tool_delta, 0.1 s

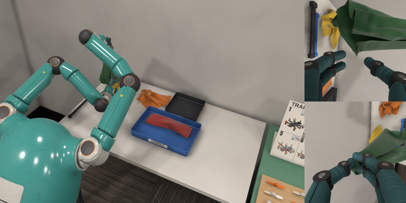R -190 779 1376, 34 62 71, -27 79 -55, 0, tips 0 -6 146, 12 3 147, -12 4 148. L -166 975 1311, 16 20 97, 2 -98 20, 32, tips 0 25 145, 12 -25 146, -12 -25 146. Base. Camera 1163, 3 64 77, 100 -5 0

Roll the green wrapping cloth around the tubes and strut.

R500500500t500527483i500479488m500476487 L504499515500500500499t500501501i500500501m500500501 B500500500
